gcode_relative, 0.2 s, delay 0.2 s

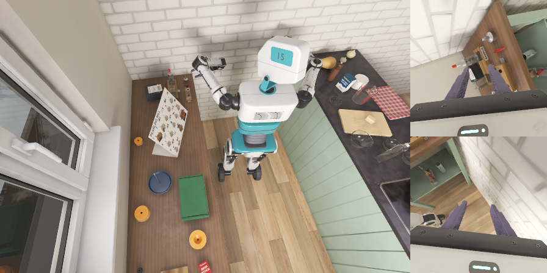R 631 -135 184, 15 53 -84, 82 -54 -19, 64. L 536 440 156, 15 84 -52, -22 -48 -85, 52. Base. Camera -736 413 1306, 50 -3 -87, -5 -100 0

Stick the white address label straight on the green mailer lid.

T2 G91 G1 X-8.2 Y52.2 Z-0.5 A1.1 B-1.7 C6.3 S51.9
